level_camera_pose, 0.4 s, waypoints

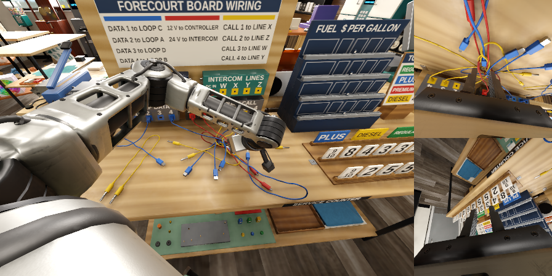R 493 229 89, 34 77 55, -85 0 52, 27. L 107 395 379, -17 81 56, -96 0 -30, 26. Base. Head 32 43. Camera 470, 0 68 73, 100 0 0
R623557272534577555415500552027 L527599345483581556404500470026 B500500500 E500500

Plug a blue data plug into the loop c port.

L526601347473573562409501459021 E499500
